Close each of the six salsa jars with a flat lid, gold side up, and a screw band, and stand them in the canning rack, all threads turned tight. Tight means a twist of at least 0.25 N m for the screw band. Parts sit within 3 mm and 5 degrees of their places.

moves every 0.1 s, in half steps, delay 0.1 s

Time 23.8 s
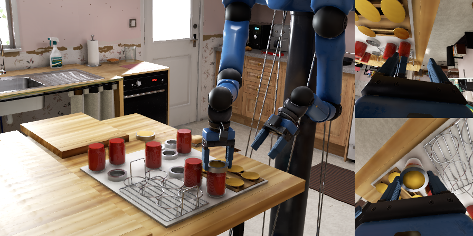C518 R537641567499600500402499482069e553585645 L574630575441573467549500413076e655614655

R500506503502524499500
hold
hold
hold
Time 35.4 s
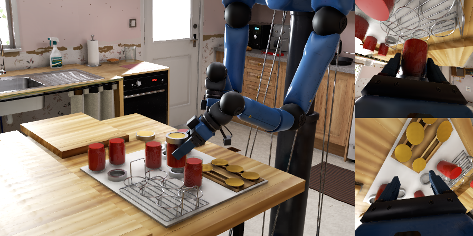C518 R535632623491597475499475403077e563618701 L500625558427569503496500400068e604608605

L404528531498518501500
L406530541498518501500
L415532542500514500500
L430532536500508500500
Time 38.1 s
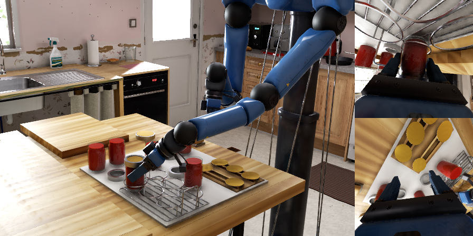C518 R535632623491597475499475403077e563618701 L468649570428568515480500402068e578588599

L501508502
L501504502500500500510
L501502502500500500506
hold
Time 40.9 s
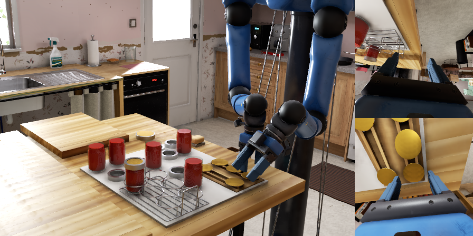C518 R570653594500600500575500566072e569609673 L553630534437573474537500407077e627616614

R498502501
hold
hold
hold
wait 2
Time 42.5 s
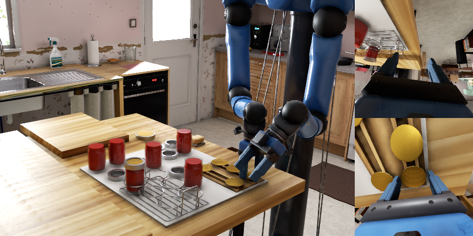C518 R570660594500600500575500566072e569610674 L554630534437573474537500407077e627616614

hold
R500500500500500500500
hold
hold
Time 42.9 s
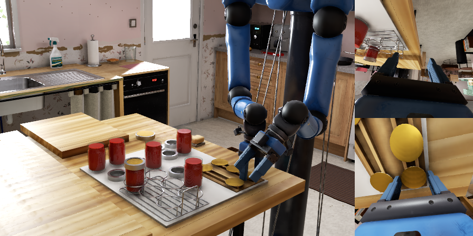C518 R570661594500600500575500566064e569609674 L554630533437573474537500407077e627616614

hold
R501498502
R501494502
R500486500
R492470499500492500500
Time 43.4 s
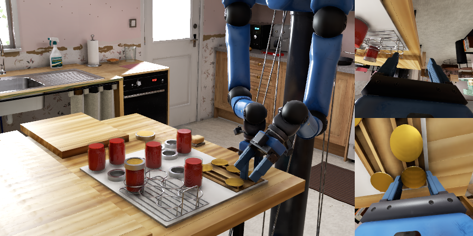C518 R570660595500600500576500566063e569610674 L554630533437573474537500407077e627616614

R481456494500482500500
R459446488500460500500
R440444482500438500500
R426448480500428500500
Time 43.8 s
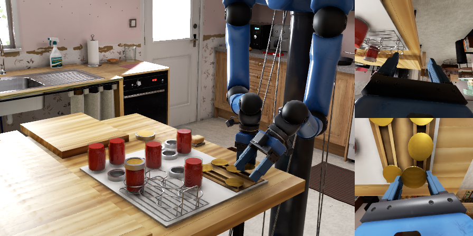C518 R564650593500600500559500581063e567608672 L554630534437573474537500407077e627616614

R419452477500426500500
R418458476501426502500
R419462477501428502500
R425466478500436500500
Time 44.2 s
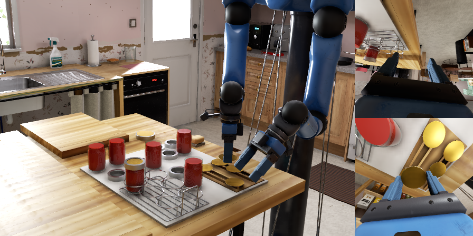C518 R546640588500600500506500600063e560604664 L554630533437573474537500407077e627616614

R434470481498448501500
R448478486498470501500
R460484489500488500500
R478490494500496500500
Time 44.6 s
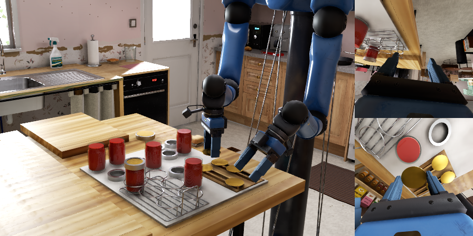C518 R532634583500600500474500597063e552597658 L554630533437573474537500407077e627616614

R492496499
R497498500
hold
hold
R493500498
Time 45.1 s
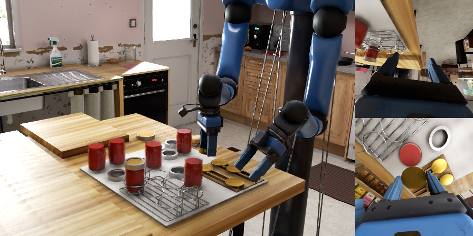C518 R530633583500600500473500596063e551597657 L554630534437573474537500407077e627616614

R482500496
R471502491
R465504489
R463506490
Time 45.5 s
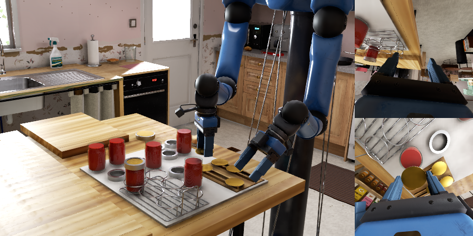C518 R527634582500600500474500596063e550595656 L554630534437573474537500407077e627616614

R466508490
R474512494
R485514496
R494514499
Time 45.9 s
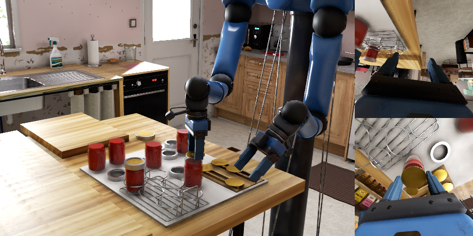C518 R519636580500600500474500596063e546592654 L554630533437573474537500407077e627616614

R498512501
R500508500
R500504500500500500510
hold
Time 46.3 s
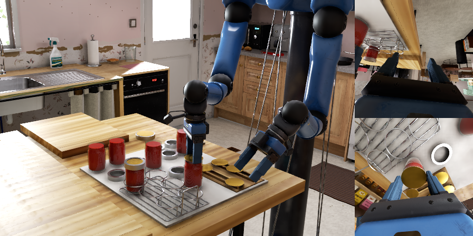C518 R519639580500600500474500596063e546592654 L554630534437573474537500407077e627616614

hold
hold
hold
hold
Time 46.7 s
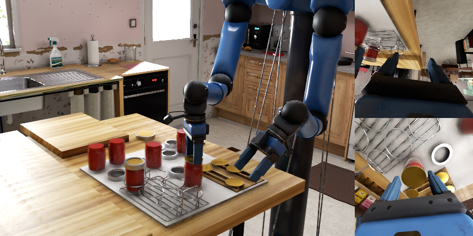C518 R519639580500600500474500596073e546592654 L554630533437573474537500407077e627616614

R500498500
R500492500
R498484501498500501500
R496466505491496504500
R491450514483492507507
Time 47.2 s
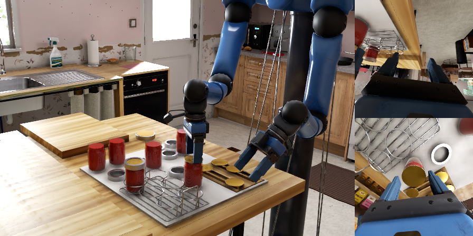C518 R518637580500600500474500596073e546592654 L554630533437573474537500407077e627616614

R475446540483486507500
R461456565489478508500
R457488576495476506500
R457522573501476504500
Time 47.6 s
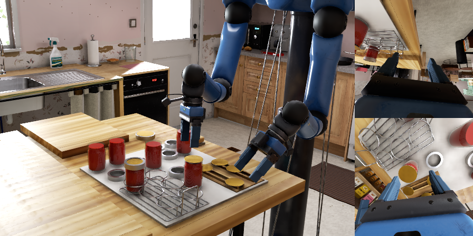C518 R513627588495599488463509592080e546599663 L554630533437573475537500407077e627616614

R468560558507476502500
R479586540512476499500
R489592525515478497500
R498584514514484495500
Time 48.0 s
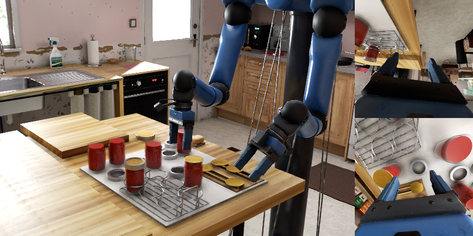C518 R506638601495599491446505584080e545606673 L554630534437573474537500407077e627616614

R500566507509490496500
R501544504506496498500
R500526503504500499500
R501512502503500498500
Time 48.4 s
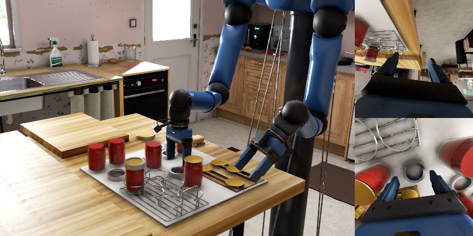C518 R506654603499600499439500579080e545605673 L554630533437573474537500407077e627616614

hold
hold
hold
hold
R500510500
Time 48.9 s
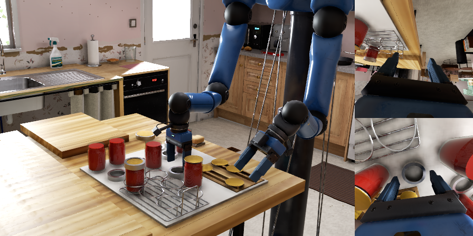C518 R506655603500600500439500579080e544605672 L554630533437573474537500407077e627616614

R500520500
R500526500
R500528500
R500526500
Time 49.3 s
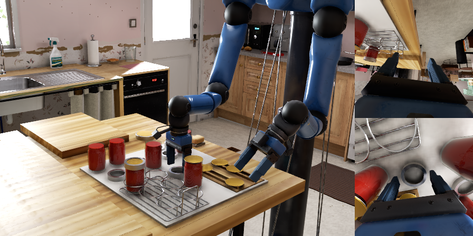C518 R506658603500600500439500579080e544605673 L554630534437573474537500407077e627616614

R501518502
R501510502
R500504500498500501483
R500502500
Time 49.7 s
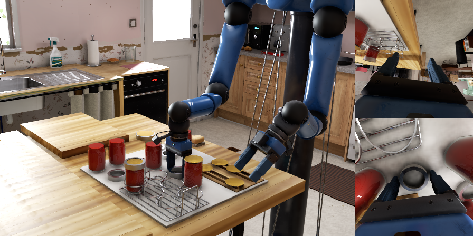C518 R506663603500600500439500579080e545606673 L554630533437573474537500407077e627616614

hold
hold
hold
hold
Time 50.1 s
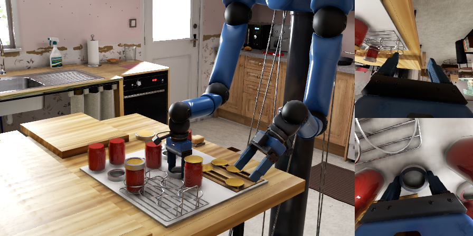C518 R506663603500600499439500579069e545606673 L554630533437573474537500407077e627616614

R500498500
R500492500
R500482500
R502456499498496501500
R503430498497492502500
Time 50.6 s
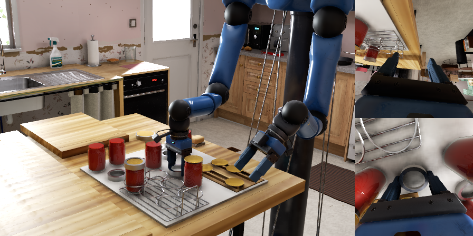C518 R506660603500600499439500579069e545606673 L554630533437573474537500407077e627616614

R502406493492486506500
R505390486486480508500
R512388476486476508500
R522400462490476507500
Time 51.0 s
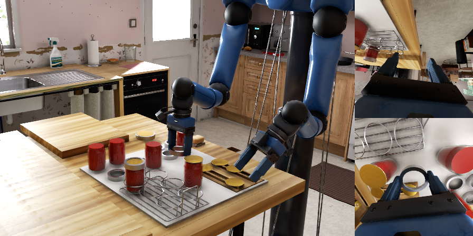C518 R507639601495599490430503571069e545606673 L554630534437573474537500407077e627616614

R534436445497478502500
R541474433503482500500
R543506434509486496500
R540524443515488494500
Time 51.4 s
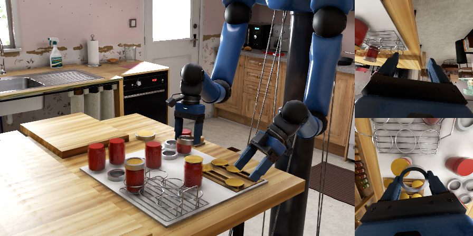C518 R514627588495599489419502559069e546601664 L554630534437573474537500407077e627616614

R529526464515494494500
R514522485511498495500
R505514496
R501506502502500499500
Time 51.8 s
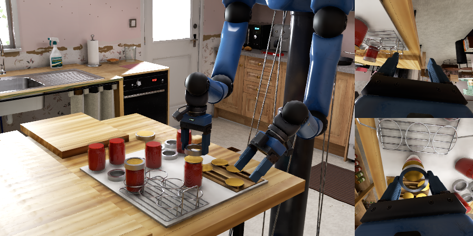C518 R519633581500600499417500556069e546593655 L554630533437573474537500407077e627616614

hold
hold
hold
hold
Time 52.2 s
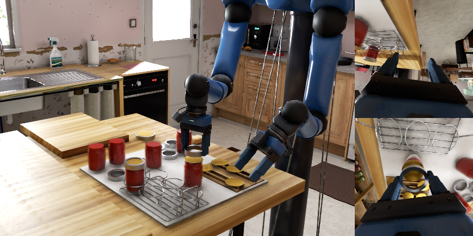C518 R520633581500600500417500556069e546593655 L554630534437573474537500407077e627616614

hold
R498500497
R495502494
R494506492
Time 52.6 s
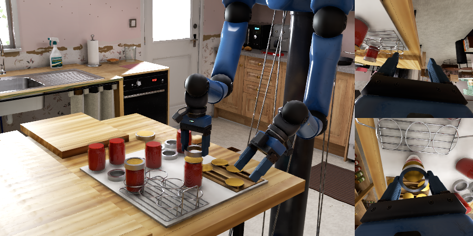C518 R519634581500600500417500556069e546592654 L554630534437573474537500407077e627616614

R495510494
R498514497
R499518498
R500516500
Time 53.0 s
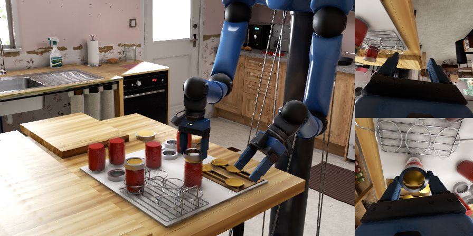C518 R518636579500600500417500556069e545592654 L554630533437573474537500407077e627616614

R500512500
R501506502
R501504502
hold
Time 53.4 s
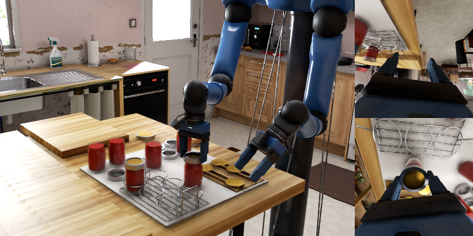C518 R518639580500600500417500556069e546592654 L554630534437573474537500407077e627616614

hold
hold
R500502500
R500506500500504500500
R500508500500518500500
